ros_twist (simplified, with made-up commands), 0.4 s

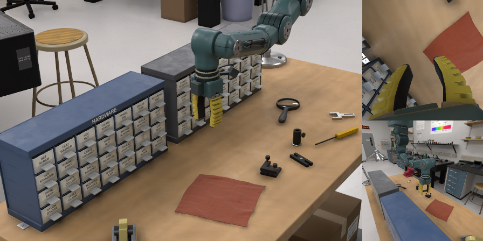R 396 -25 1073, 0 0 -100, 22 98 0, 43. Base. Camera 1629 852 1852, -70 -55 -46, -61 79 -3

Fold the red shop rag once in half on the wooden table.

twist: {linear: {x: 0.000, y: 0.001, z: 0.001}, angular: {x: 0.00, y: 0.00, z: 0.00}}
gripper: {position: 0.042}
cmd_vel: {linear: {x: 0.082, y: -0.002}, angular: {z: 0.000}}
